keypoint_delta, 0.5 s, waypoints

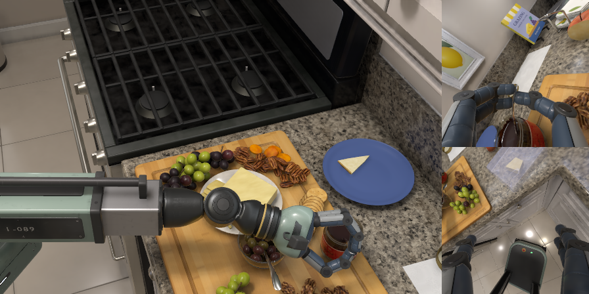R -148 688 171, 39 90 18, -14 26 -96, 126, tips 0 -75 146, 12 74 147, -12 74 147. L 238 755 504, 95 21 -21, -29 79 -54, 0, tips 0 6 127, 12 -8 129, -12 -10 129. Camera 1788, 0 71 71, 100 -1 0

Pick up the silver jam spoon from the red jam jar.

R500500500 L505477508498497489499499492t500492495i500509496m500508496
